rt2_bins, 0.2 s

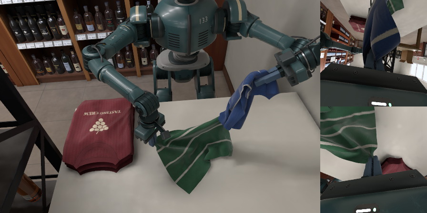R 554 -182 936, 0 0 -100, 77 -64 0, 3. L 515 167 1172, 0 -86 -50, 100 -2 4, 3. Base. Camera 1060 -131 1678, -68 -2 -73, 4 100 -6

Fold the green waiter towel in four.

0 128 128 143 128 128 128 255 128 128 143 128 128 128 254 128 128 128
